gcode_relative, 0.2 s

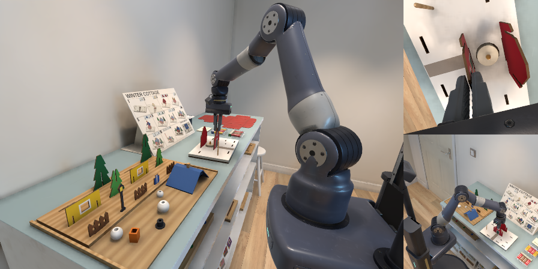R 406 -352 112, 0 0 -100, 100 -5 0, 7. Base. Camera 244 523 356, 25 -92 -30, -96 -27 3

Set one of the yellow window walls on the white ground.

G91 G1 X3.5 Y9.4 Z23.9 A0.0 B0.0 C0.0 S8.4
